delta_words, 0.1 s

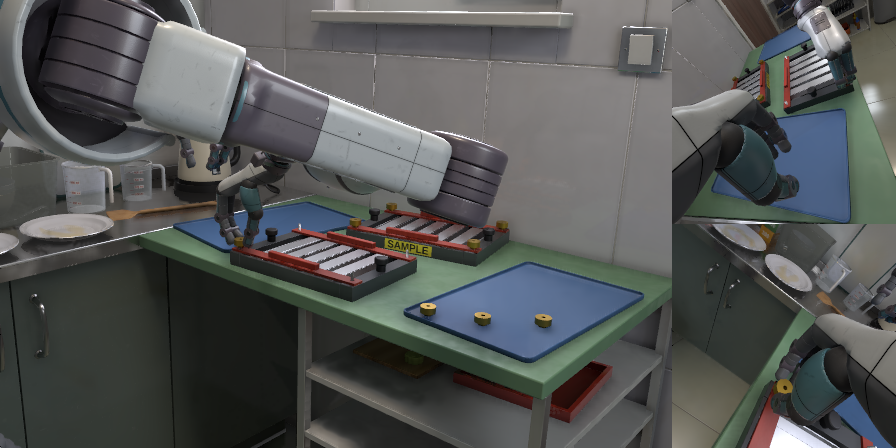R -183 419 1381, 0 100 0, -82 0 58, 18, tips 22 38 153, 30 77 154, 5 77 154. L -304 313 1631, 0 100 0, -94 0 35, 35, tips 21 -30 154, 30 -85 154, 5 -86 154. Base. Camera 477, 1 27 96, 100 -2 0

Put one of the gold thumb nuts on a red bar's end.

R down 1 cw 5 close 15t501513496i500491497m500497499 L right 0 close 1i500501500m500501500 B500500500
